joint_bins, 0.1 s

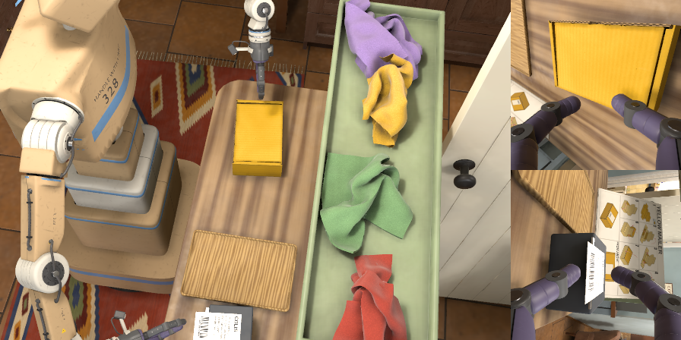R joints 5 66 -57 32 73 65 125, 358 -575 95, 81 54 -22, 25 2 97, 29, tips 0 -23 146, 0 22 146. L joints 91 32 -83 89 -63 11 71, 467 93 168, 11 -56 -82, -16 80 -57, 29, tips 0 23 146, 0 -22 147. Torso joints 466. Base. Camera 584 -960 1646, -6 48 -88, 99 14 1

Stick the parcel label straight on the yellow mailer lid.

138 122 130 121 110 136 114 58 128 128 128 128 128 128 128 128 128 128 128 128 128 60 128 128 128 128 128 128 128 128 128 128
